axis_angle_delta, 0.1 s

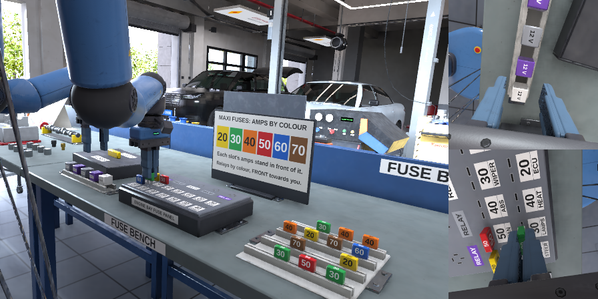R 393 64 951, 0 0 -100, -100 -3 0, 8. L 365 305 984, 0 0 -100, 100 3 0, 44. Base. Camera -115 -655 1176, 73 66 -18, 68 -73 5

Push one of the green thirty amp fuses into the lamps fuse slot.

right position: 0.0 0.0 -0.2; rotation: -0.98 -0.01 0.21 0.2; gripper: 0.0
left position: 0.0 0.0 0.0
base: 0.0 0.0 0.0
